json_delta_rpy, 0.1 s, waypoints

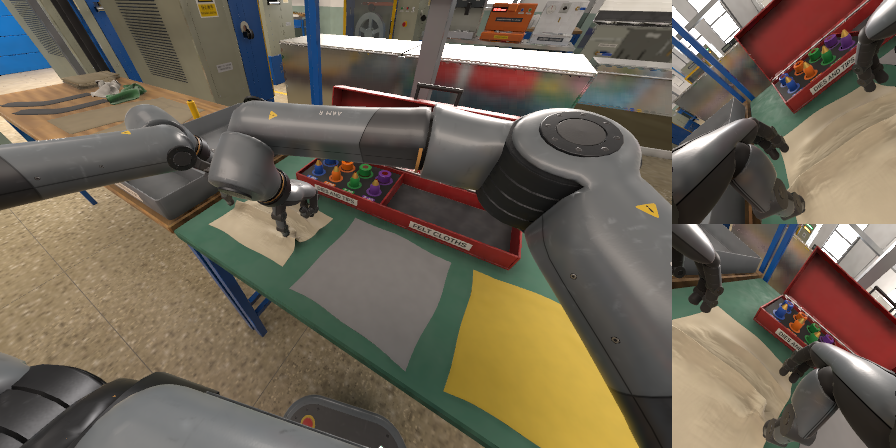R 462 198 55, 0 0 -100, 96 -30 0, 64, tips 16 7 123, 27 87 125, 6 87 125, -13 40 67. L 524 375 55, 0 0 -100, -96 29 0, 61, tips 17 -8 124, 27 -86 125, 6 -86 125, -13 -41 67. Base. Head 14 46. Camera 128 20 418, 68 17 -72, 25 -97 0

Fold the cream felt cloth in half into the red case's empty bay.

{"right": {"position": {"x": 3.4, "y": 0.7, "z": 1.0}, "rotation": {"roll": 0.0, "pitch": -0.2, "yaw": 0.7}, "grip": 0.64, "thumb": {"thumb_x": 0.0, "thumb_y": 1.2, "thumb_z": 0.8}, "index": {"index_x": 0.0, "index_y": -1.1, "index_z": 0.0}, "middle": {"middle_x": 0.0, "middle_y": -1.0, "middle_z": 0.1}, "ring": {"ring_x": 0.0, "ring_y": 0.0, "ring_z": 0.1}}, "left": {"position": {"x": 3.1, "y": -1.0, "z": 0.5}, "thumb": {"thumb_x": 0.1, "thumb_y": 0.3, "thumb_z": 0.0}, "index": {"index_x": 0.5, "index_y": -0.3, "index_z": 0.0}, "middle": {"middle_x": 0.0, "middle_y": -0.3, "middle_z": 0.0}, "ring": {"ring_x": -0.4, "ring_y": -0.2, "ring_z": 0.5}}, "base": {"forward": -0.1, "left": 0.0, "turn_left": 0.0}, "head": {"pan": 0.4, "tilt": -0.3}}
